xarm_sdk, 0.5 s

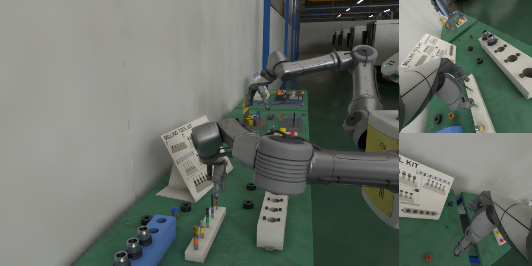R 432 -624 330, -1 0 -100, 66 -75 -1, 104, tips 9 -10 133, 25 112 135, 7 113 135, -11 113 131. L 592 -50 161, -1 0 -100, 11 99 0, 45, tips 14 -20 134, 26 -82 136, 7 -82 136, -11 -43 71. Base. Camera 553 1002 627, 9 -96 -25, -100 -9 -2
right.set_servo_cartesian([432.2, -624.4, 329.6, -179.7, 0.1, 41.4])
right.set_gripper_position(850)
right.move_thumb(8.8, -10.0, 133.1)
right.move_index(24.9, 112.2, 134.9)
right.move_middle(6.5, 112.7, 135.3)
right.move_ring(-11.4, 113.1, 131.3)
left.set_servo_cartesian([592.3, -49.6, 160.8, 180.0, -0.6, 173.8])
left.set_gripper_position(371)
left.move_thumb(13.6, -20.2, 134.2)
left.move_index(25.9, -81.6, 135.6)
left.move_middle(6.8, -81.7, 135.5)
left.move_ring(-10.6, -43.3, 71.5)
base.move(0.0, 0.0, 0.0)

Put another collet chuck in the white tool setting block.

right.set_servo_cartesian([432.1, -624.3, 329.6, -179.7, 0.1, 41.4])
left.set_servo_cartesian([691.4, 34.8, 160.0, 179.8, -0.3, 195.1])
left.set_gripper_position(368)
left.move_thumb(13.4, -20.3, 134.2)
left.move_index(26.1, -81.2, 135.6)
left.move_middle(6.7, -80.9, 135.5)
left.move_ring(-10.6, -43.0, 70.8)
